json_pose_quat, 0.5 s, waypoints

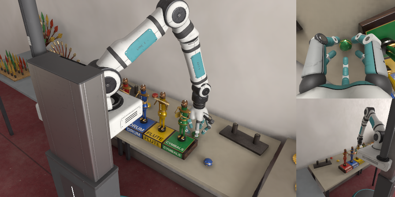R 467 -216 42, 0 0 -100, -21 98 0, 59, tips 0 -37 147, 36 -12 146, 22 30 147, -23 31 146, -36 -11 146. Base. Camera -527 -656 905, 67 51 -53, 60 -80 0
{"arm": {"position": [0.467, -0.216, 0.042], "rotation": [0.001, 0.104, -0.995, -0.002], "gripper": 0.059, "thumb": [0.000, -0.037, 0.147], "index": [0.036, -0.012, 0.146], "middle": [0.022, 0.030, 0.147], "ring": [-0.023, 0.031, 0.146], "little": [-0.036, -0.011, 0.146]}, "base": [0.000, 0.000, 0.000]}

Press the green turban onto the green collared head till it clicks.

{"arm": {"position": [0.468, -0.216, 0.021], "rotation": [0.001, 0.101, -0.995, 0.003], "gripper": 0.041, "thumb": [0.000, -0.027, 0.147], "index": [0.028, -0.009, 0.146], "middle": [0.017, 0.022, 0.147], "ring": [-0.017, 0.023, 0.146], "little": [-0.028, -0.009, 0.146]}}
